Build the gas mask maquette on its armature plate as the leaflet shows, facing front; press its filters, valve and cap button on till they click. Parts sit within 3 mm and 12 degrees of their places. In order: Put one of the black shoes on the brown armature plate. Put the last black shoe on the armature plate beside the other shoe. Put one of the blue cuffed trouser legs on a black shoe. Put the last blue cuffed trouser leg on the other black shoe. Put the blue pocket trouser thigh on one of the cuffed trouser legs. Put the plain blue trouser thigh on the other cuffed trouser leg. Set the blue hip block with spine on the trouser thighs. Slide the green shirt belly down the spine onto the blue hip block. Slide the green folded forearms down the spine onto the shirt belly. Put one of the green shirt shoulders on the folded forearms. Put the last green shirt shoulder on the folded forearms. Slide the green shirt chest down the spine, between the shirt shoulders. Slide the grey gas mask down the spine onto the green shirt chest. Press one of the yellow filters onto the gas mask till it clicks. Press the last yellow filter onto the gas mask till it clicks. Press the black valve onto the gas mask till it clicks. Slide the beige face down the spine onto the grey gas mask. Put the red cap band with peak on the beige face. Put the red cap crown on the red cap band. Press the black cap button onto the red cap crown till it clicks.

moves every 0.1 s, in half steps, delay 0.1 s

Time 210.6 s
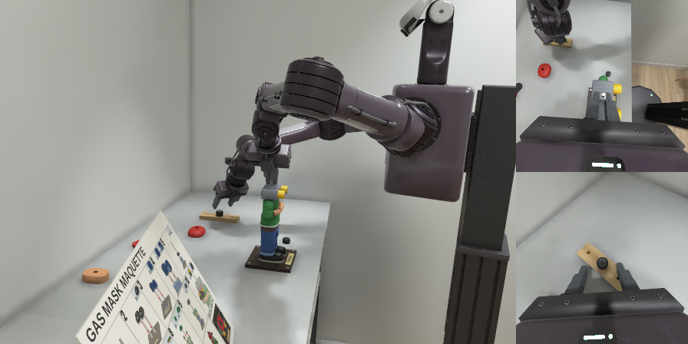C513 R472620627466577554584500554053e564540608 L514576547512582556598500480009e526507435

R506498500
hold
hold
R497516514
R491536525499498501500
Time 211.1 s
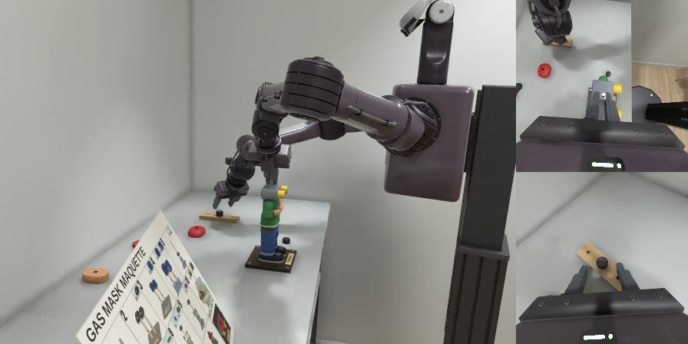C513 R472620628465577554584500554053e565540608 L514576547512582556598500480009e526507435

R489538526
R492528521500500500460
R497514511500500500460
R501504504501500501460
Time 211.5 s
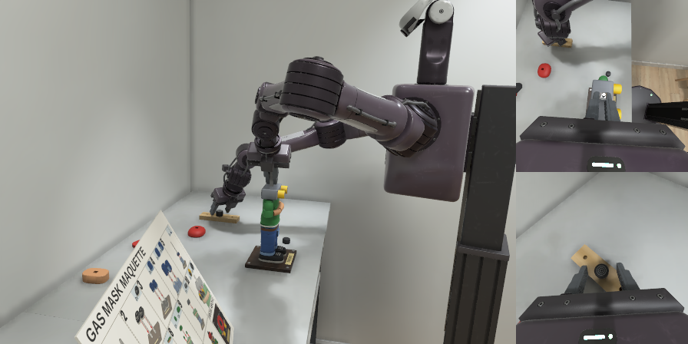C513 R469628633466577554584500554053e563545601 L514576547512582556598500480009e526507435

hold
R508498500500500500460
R508496500499500501468
hold
